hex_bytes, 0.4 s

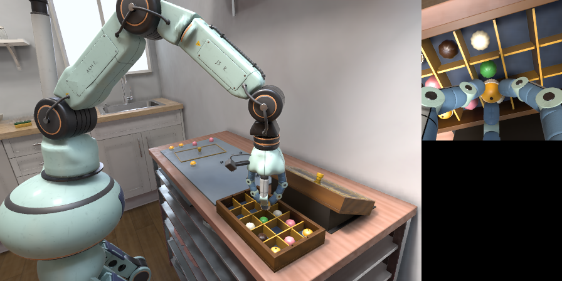R 114 348 515, -2 100 1, 29 0 96, 18, tips 0 -17 146, 14 8 147, -15 9 146. Base. Camera 425, -2 32 95, 100 8 0

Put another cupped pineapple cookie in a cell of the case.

6B065E88B800800800F97800800800800800800800800800800800800
